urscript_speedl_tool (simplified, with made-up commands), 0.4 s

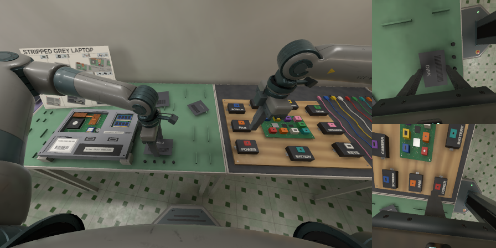R 260 415 315, 0 100 0, -4 0 -100, 0. L -123 525 296, 0 100 0, -4 0 -100, 79. Base. Camera 550, 0 78 62, 100 0 0

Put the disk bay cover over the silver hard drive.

right: speedl(in_tool([0.000, 0.001, -0.001, 0.00, 0.00, 0.00]), a=5)
right: rq_move(255)
left: speedl(in_tool([-0.106, 0.012, -0.115, 0.00, 0.01, -0.80]), a=5)
left: rq_move(121)
set_base([0.000, 0.000, 0.000])
